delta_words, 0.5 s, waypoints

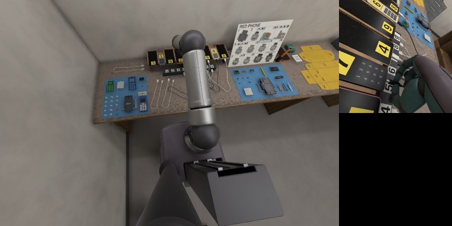R 169 721 691, 0 100 -1, 100 -1 -9, 0, tips 17 37 105, 20 56 107, 7 45 63, -10 42 56, -22 42 51. Base. Camera 793, 0 93 36, 100 0 0

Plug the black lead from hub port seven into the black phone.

R left 1 up 1 away 5 open 1t501506497i500493496m500500500r500500500l501500500
